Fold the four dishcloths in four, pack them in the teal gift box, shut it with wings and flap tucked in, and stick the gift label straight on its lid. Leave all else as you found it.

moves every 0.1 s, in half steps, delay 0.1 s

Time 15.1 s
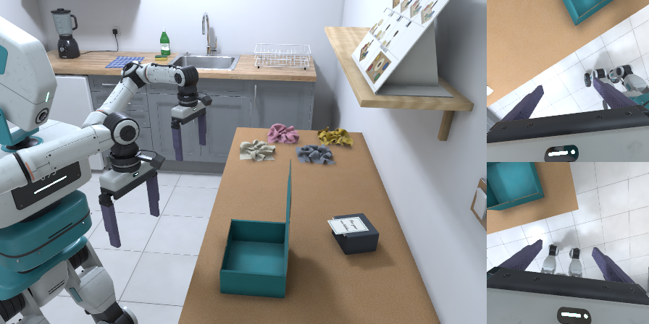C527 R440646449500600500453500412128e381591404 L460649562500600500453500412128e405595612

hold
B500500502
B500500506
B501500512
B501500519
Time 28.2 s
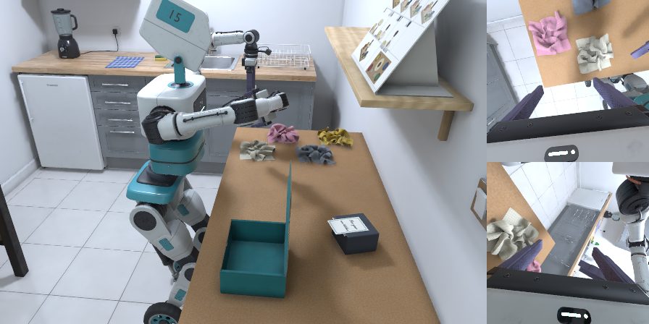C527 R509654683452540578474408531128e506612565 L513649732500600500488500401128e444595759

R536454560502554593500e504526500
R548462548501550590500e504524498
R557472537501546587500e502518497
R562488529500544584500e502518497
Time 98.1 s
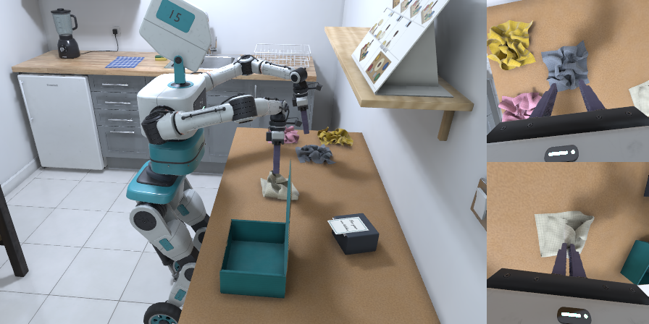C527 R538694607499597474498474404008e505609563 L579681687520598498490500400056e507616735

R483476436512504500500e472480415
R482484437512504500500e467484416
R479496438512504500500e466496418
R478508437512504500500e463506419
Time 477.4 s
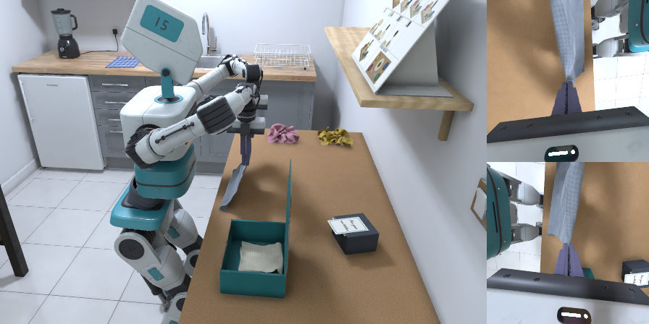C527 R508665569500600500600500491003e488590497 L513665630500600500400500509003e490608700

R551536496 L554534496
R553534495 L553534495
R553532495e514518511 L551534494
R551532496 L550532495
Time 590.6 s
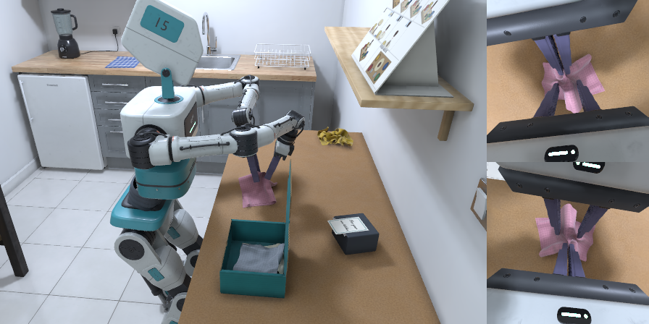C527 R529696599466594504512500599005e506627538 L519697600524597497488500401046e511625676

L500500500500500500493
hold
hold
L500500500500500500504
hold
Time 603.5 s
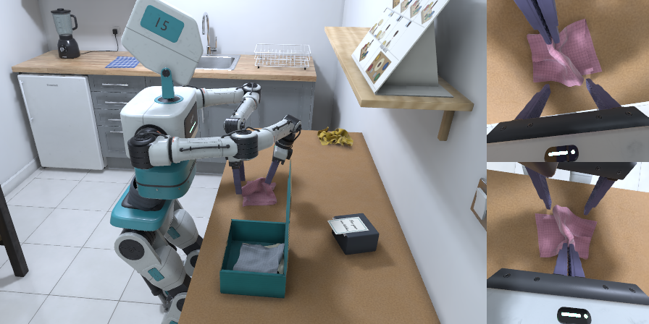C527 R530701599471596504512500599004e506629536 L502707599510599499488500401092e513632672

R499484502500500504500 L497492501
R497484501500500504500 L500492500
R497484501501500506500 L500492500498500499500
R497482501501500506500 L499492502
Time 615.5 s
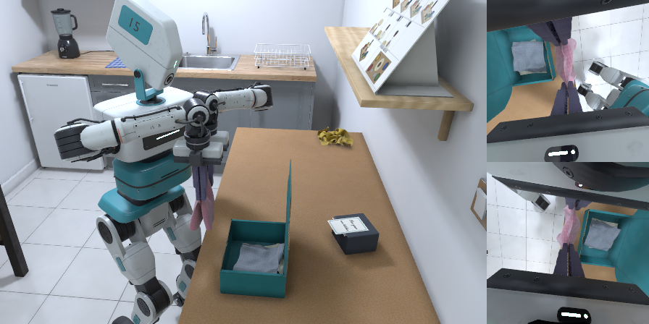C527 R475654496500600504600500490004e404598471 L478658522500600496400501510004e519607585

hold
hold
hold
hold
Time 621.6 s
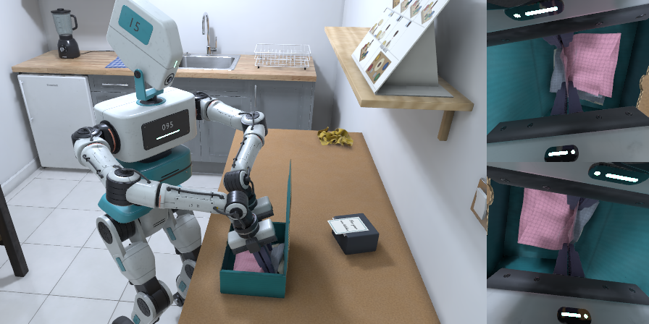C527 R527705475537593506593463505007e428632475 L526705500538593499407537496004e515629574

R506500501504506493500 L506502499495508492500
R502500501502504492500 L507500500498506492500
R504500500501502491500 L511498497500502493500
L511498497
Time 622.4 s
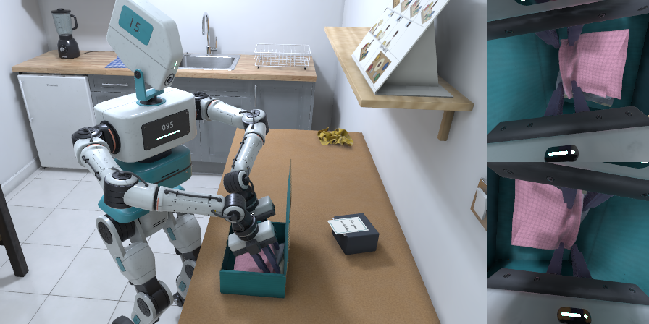C527 R529705474543590506590457501020e426633473 L530704500544590495410544499020e516627575

R487462502501500503500 L483462501
R485458502500500504500 L482456503501500503500
R482456503500500504503 L480456506500500504500
R475456503500500507500e489464495 L478454510500502507500
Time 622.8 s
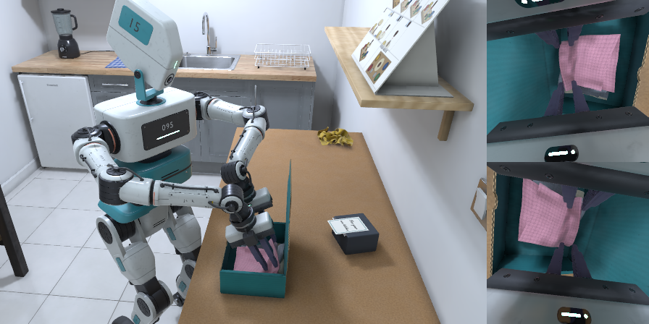C527 R526697475542591506591458501020e423629472 L527696501542591495409542499020e516623576

R471454506503502511507 L475454510501504510500
R464450509503504514500 L471454517499504513500
R458448512502506515503 L466452521498506518500
R452446513503506518500 L465448526500506519500e518472532
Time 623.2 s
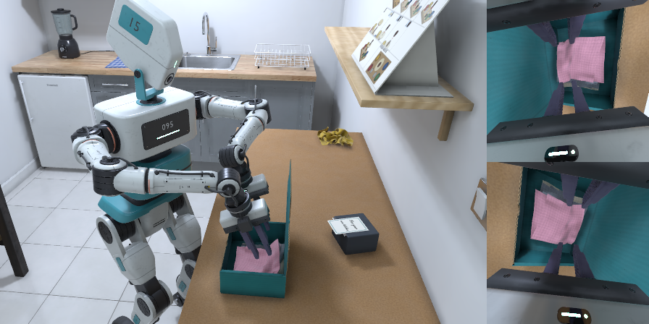C527 R520687476535593506594465499027e421621471 L521686503535593494406535501020e518618579

R451448515504506521503 L465450526500508519500
R454452514505506519500 L467456527500508519500
R459458513503506518503 L471462524498508518500
R466468510502506515500 L477470519498506515500
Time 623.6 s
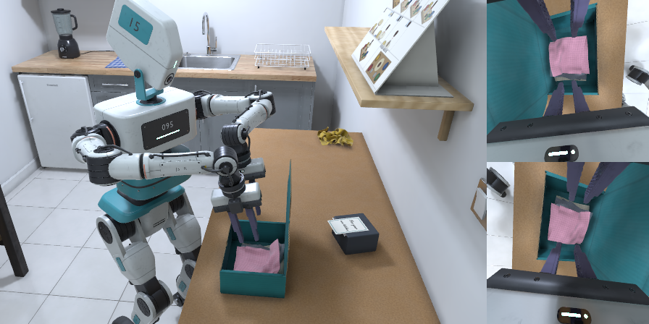C527 R510675479523597507597478494033e419614471 L513675509521597492403522506020e522613586

R476478509503504511500 L484478514501504510500
R488490504 L493490507501502506500
R497496501
R500500500
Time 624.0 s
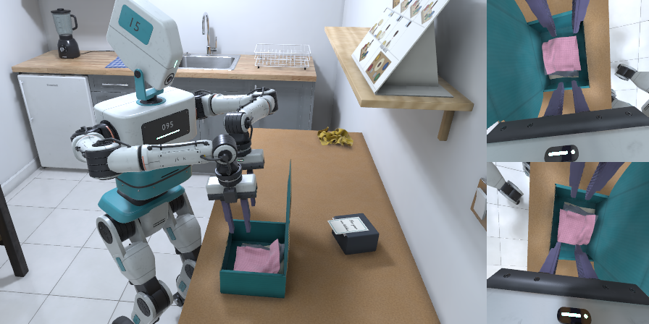C527 R504670480515599508599486490036e419611472 L510670512513599490401514509020e524612590

L498500499
L499500502500500500497
R492500505499500502500 L496500514502498501500
R484498514e489486498 L494498529501496503500
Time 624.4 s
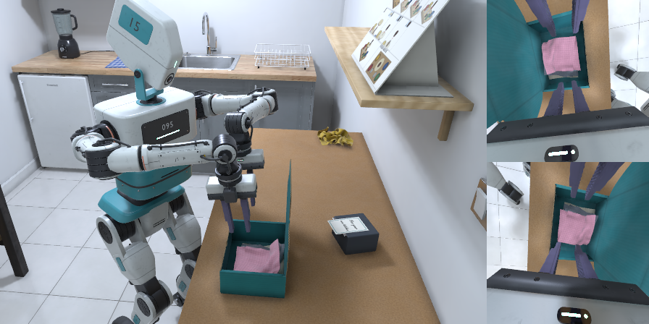C527 R504670480515599508599486491036e419611472 L510670512513599490401514509020e524612590

R479496520498500503500e489486498 L491496541502494504500
R475496525498500503500e486490496 L492496551503492507497
R471496529498500503500 L492498559503492507500
R466496533499500506500 L491498565503490507500
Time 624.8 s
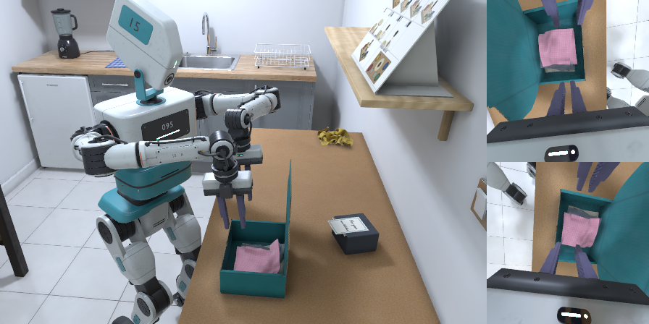C527 R500670484513599506599488491036e417608472 L508670521511599492401511505014e528612596

R462494535498500508500 L491496565503490507500e518492551
R462494535 L494498564504488505496e516494550
R461496537497500505500 L497498562502488504500e515500549
R461496537498500508500 L501500559502488504500
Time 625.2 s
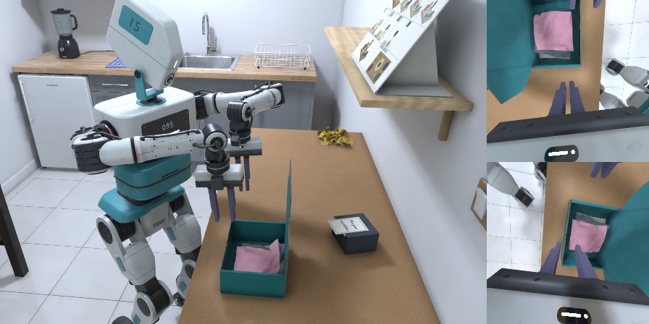C527 R492669492509600504599491491036e413606471 L506669535507600494400507497010e532611607

R463494538498500508500 L508502556502484504500
R462494535499500506500e492484502 L511504554501482503500
R464496532499500506500e492484502 L516506554499480502500
R467496531499500506500e492486502 L522508556497476501503
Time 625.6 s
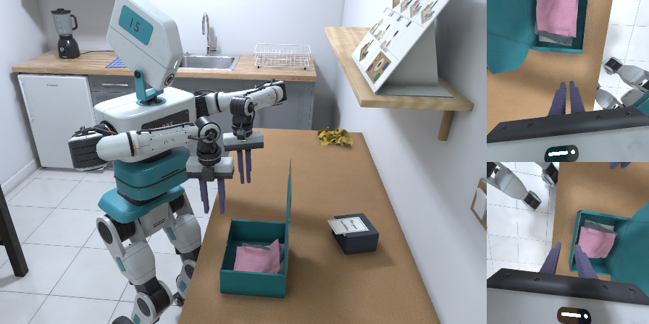C527 R483667500504600502599496491036e411603471 L508669547506600495401505486010e535613618

R473496528 L528510557497474501500
R476496523498500503500 L533512558497472501497
R482498517498500503500 L534514556497470501500
R487498513 L535514554496470500496
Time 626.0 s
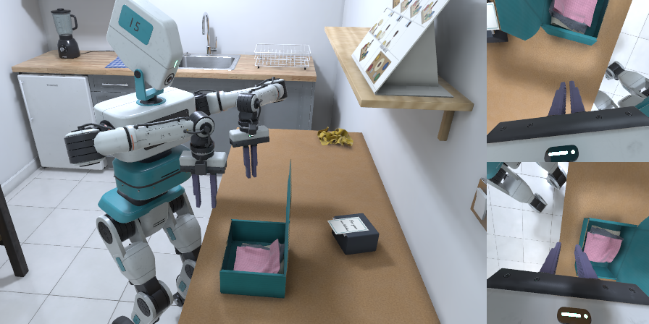C527 R477667506502600500600498491036e409601471 L513671560506600493406504467010e536615634

R494500506501500503500 L533514549496472500500
R497500501 L534512544496474500495
L530512539497476501500
L526510535497480501500
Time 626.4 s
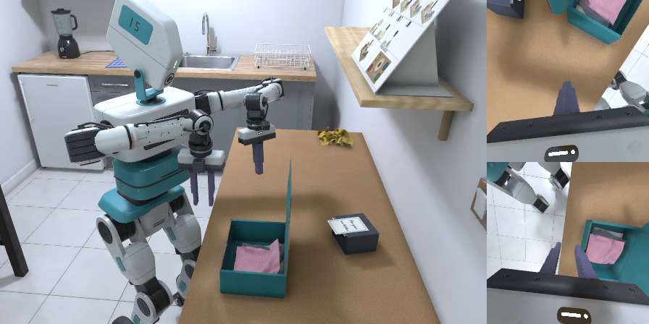C527 R475666508500600500600500491036e409600471 L521674571508599491415502447000e534619649

L522508525497484501500
L516506517498488499500
L507504507
L502502501500498500500
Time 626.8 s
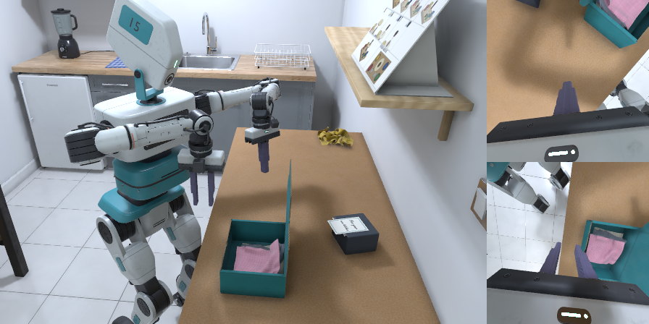C527 R475666508500600500600500491036e409600471 L525676577509599489423500437000e532622657

L500500500
hold
B500500501
B501500507
B503500519
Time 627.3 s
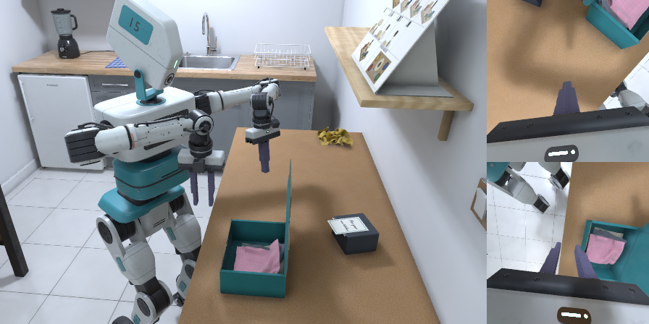C527 R475666508500600500600500491036e410600471 L526676577509599490423500436000e532622657

R502500501 L502500501 B504500532
B506500544
R501500503 L501500503 B507501555
B508501563
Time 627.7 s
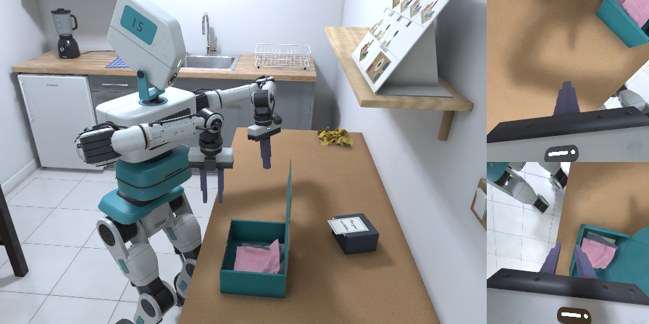C527 R484666513500600500600500500036e422600471 L528676586510599490429500429000e527622667

B509500569
R502500501 L499500502 B509500573
B509501575
B510501573
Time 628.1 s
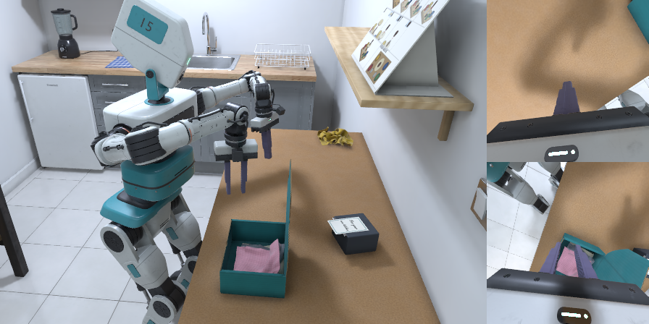C527 R502666527500600500598500520036e450600473 L530676608512599493445500416000e512622687

B509501569
B508500562
B507500554
B506500544
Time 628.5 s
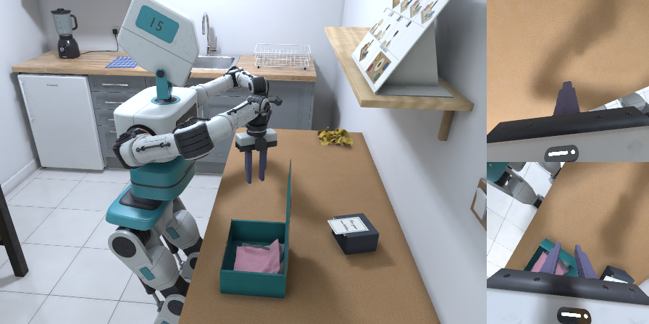C527 R517667546500600500591500541036e477600482 L527676631513599495464500407000e492622704

R499500497 L501500498 B504500532
B502500519
L499500497
hold
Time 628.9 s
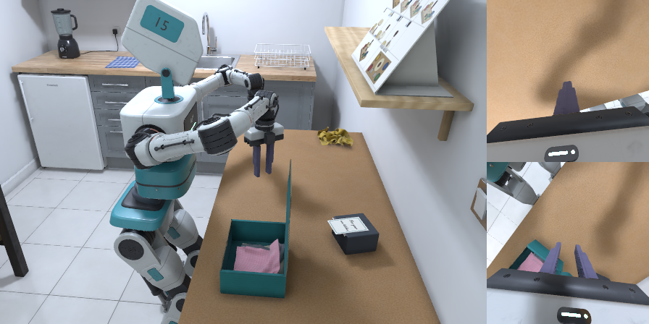C527 R522667556500600500587500550036e490600488 L523676641513599496474500403000e482622711

L501500498
hold
hold
R502504501500504500500 L509502508501498498500
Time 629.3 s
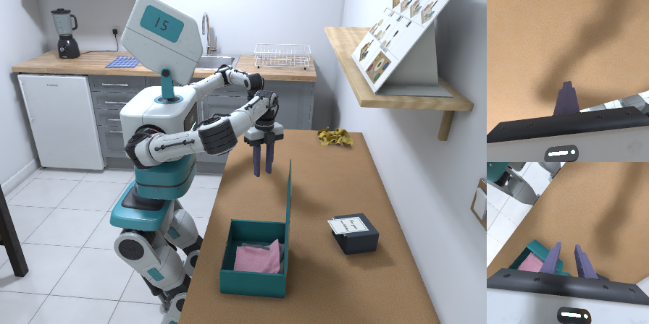C527 R522666555500600500587500550036e489600488 L523676641513599497474500403000e482622710

R503508499500508500500 L521506515499496497500
R506512499500510500500 L529510522500494496500
R506514499500512500500 L533510527501494494500
R507516500500514500500 L538510530500492493500
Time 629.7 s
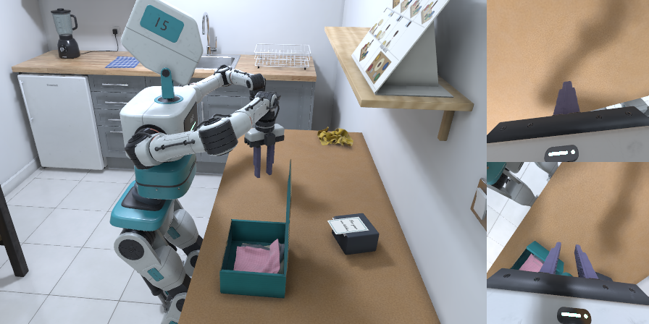C527 R523668555500600500589500546036e490601488 L527678644515599497477501403000e481623711

R507518500500516500503 L541512532500490493500
R507518500500518500500 L546514535500490493500
R507520500500520500500 L551514539501490491500
R509520501500520500500 L554516542502490489500
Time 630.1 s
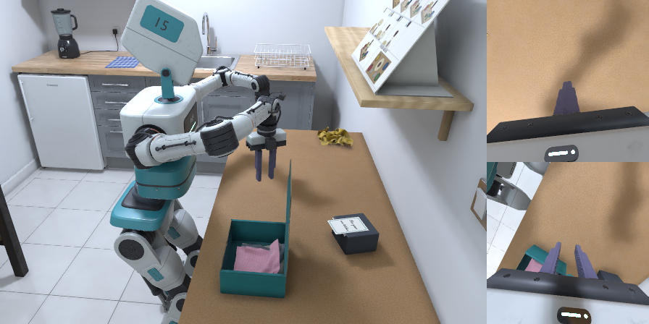C527 R524672555500600500594500535036e491602488 L536680651520598498483502401000e479625713

R510522499500520500500 L555518543502488489500
R510522499500520500500 L559518546499488490500
R508522498500520500500 L561518547500488488500
R507520500500520500500e502500504 L562518548500486488500
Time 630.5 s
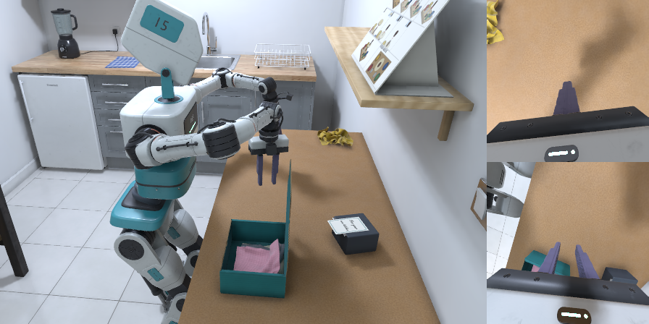C527 R526677555499600500598500520039e492604489 L549684661527596501492503400000e478627714

R507520500500518500500 L564518549500486488500
R507518500501516498500 L566518550500486488500
R507516500501516498500 L565520551503486488500e508504495
R506514499500514500500 L566518550503488488500e511500493
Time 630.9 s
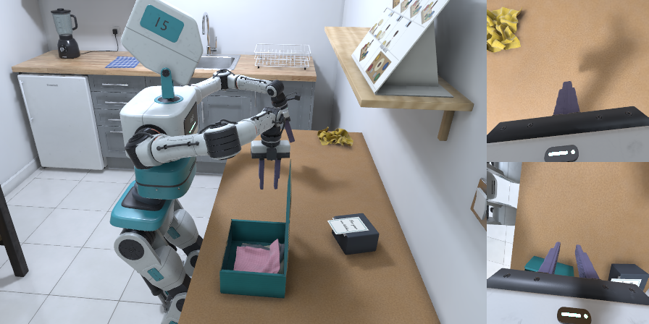C527 R528681555500600500600500506039e492605489 L563688672534594504503503400000e479629713

R504512500500512500500 L566518550500488488500
R504510500500508500500 L564518549500486488500
R503506499500506500500 L562518548500486488500
L561516547500488488500
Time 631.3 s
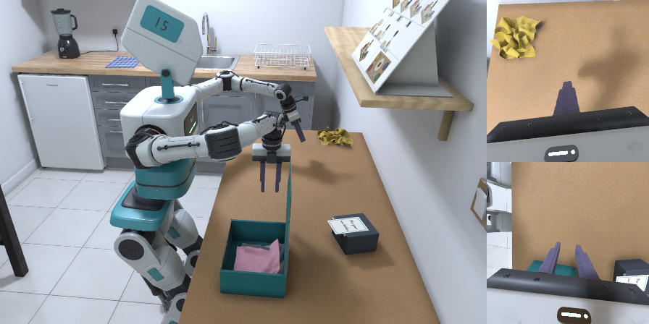C527 R529684555500600500600500496039e493606490 L577693683541591508513503401000e482630711

L559516546502488489500
R500500500 L557516542502488489500
L553514540502488489500
L550514538501490491500
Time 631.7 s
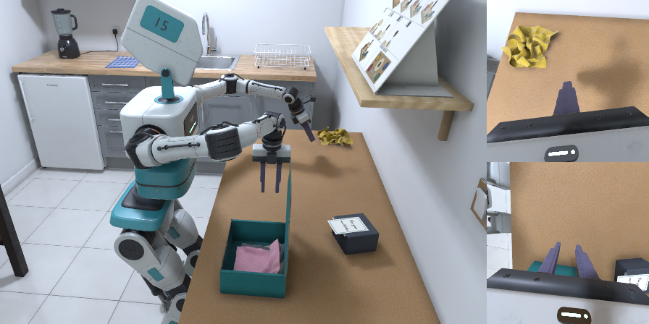C527 R529684555500600500600500495039e493606490 L590696693547587513522502403000e487632708

L546514535501490491500
L542514531501492491500
L539510529500492493500
L534508525500494493500
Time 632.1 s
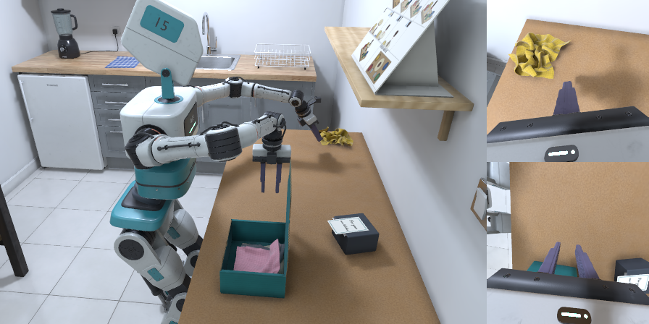C527 R529684555500600500600500495039e493606490 L600700701551584517529501404000e492635703

L527506521501494494500e514500485
L521506515
L514502511499496497500
L506504506
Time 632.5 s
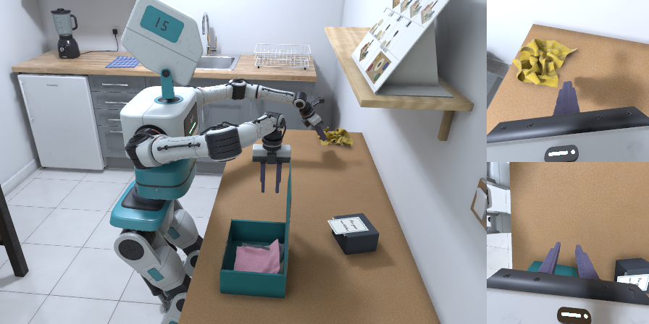C527 R529684555500600500600500495039e493606490 L606701706553582519533500406000e496636699

hold
hold
hold
L505508522
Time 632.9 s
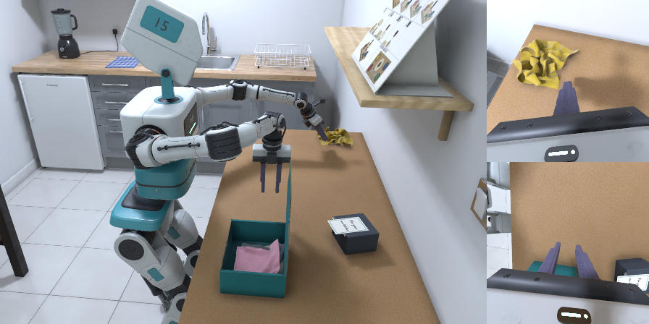C527 R529684555500600500600500495039e493606490 L607702706554582519534500406000e497636698

L511518544
L511522547
L509522539
L507520530
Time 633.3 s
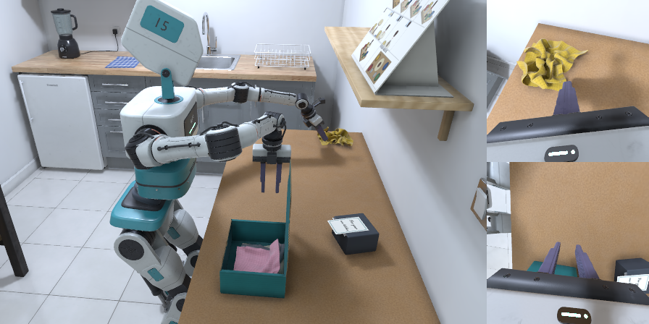C527 R529684555500600500600500495039e493606490 L609705714554582519534499406000e498638696

L505520522
L505520515
L504522509
L503520507
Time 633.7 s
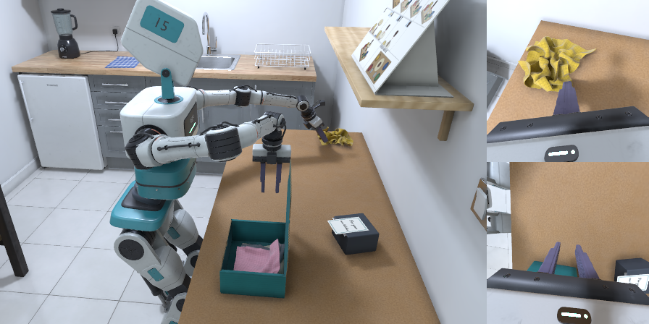C527 R529684555500600500600500495039e493606490 L610710719554582519534499406000e501641693

L502514504
L500508500
L497502493
L488504481501504503500
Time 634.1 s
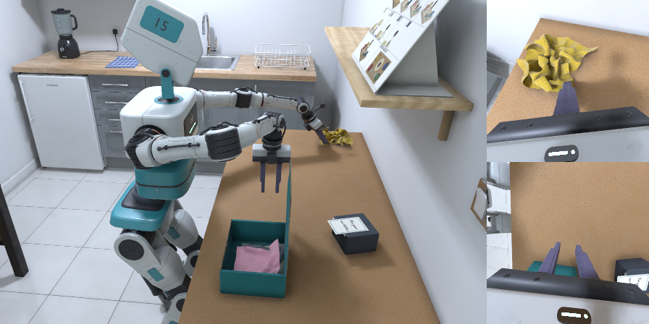C527 R529684555500600500600500495039e493606490 L610712719554582519534499406000e502643691

L479504469500506504500
L472504457498508508500
L469504448496510510500e480484525
L465504439495512511500
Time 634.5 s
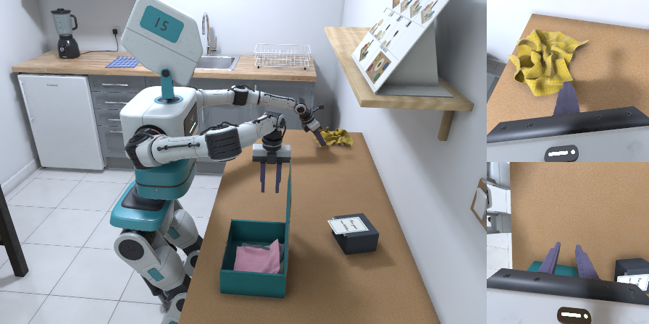C527 R529684555500600500600500495039e493606490 L606712712552584516530500405000e498642696

L459504433495512511500
L456504431497514512500
L455504428496514514500
L454504425496514514500
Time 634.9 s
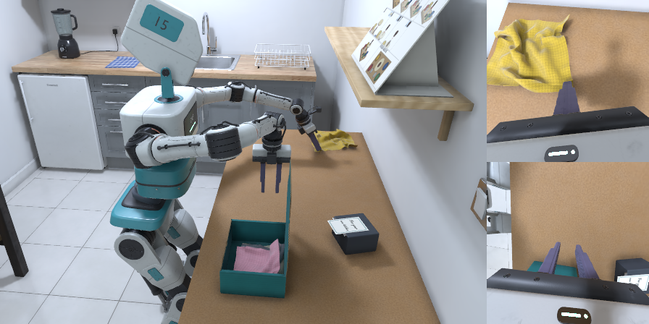C527 R529684555500600500600500495039e493606490 L597712698546588510521500402000e493639701

L454504422498516515500
L452504421498516515500e498486503
L451504419498516515500
L450504418498516515500
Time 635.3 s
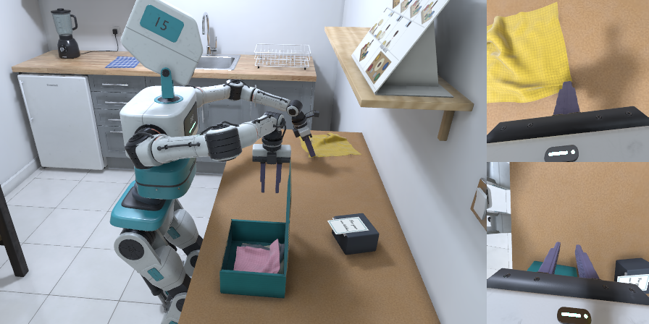C527 R529684555500600500600500495039e493606490 L587713681538592504510500400000e492637703

L449504415498516515500
L449504415500516516500
L449504415500516516500
L449504415500516516500
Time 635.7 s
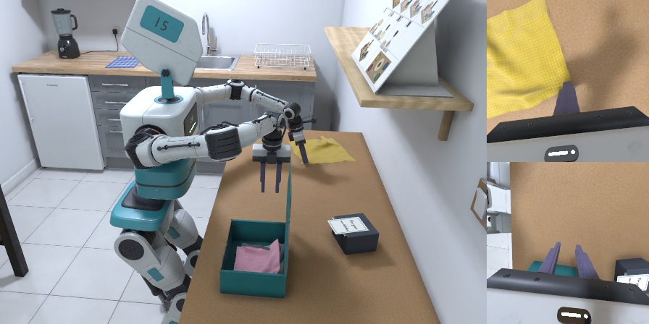C527 R529684555500600500600500495039e493606490 L577713663529596500498501400000e493636702

L447504414500516516500e525492475
L447504414500516516500e527492472
L447504414501518514500
L447504414501518514500
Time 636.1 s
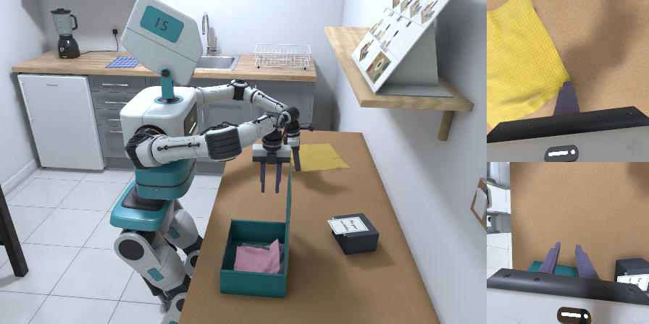C527 R529684555500600500600500495039e493606490 L565713644518598498486500401000e498635697

L447504414502516515500
L449504415502516515500
L449504415503516514500
L451504419503516514500
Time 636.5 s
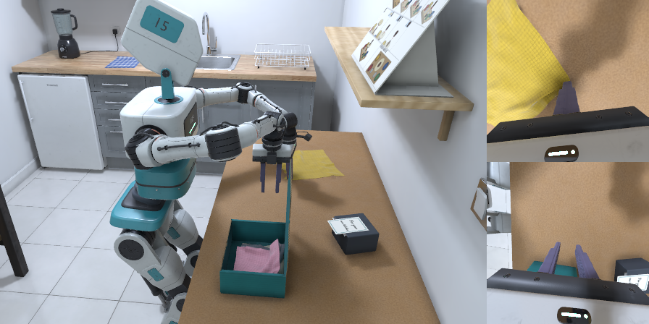C527 R529684555500600500600500495039e493606490 L554714626507600498473500404000e504636689

L454504422502514513500e529502445
L454504425500514507500e524500449
L454504425501514503500e519498458
L457504429499512502500
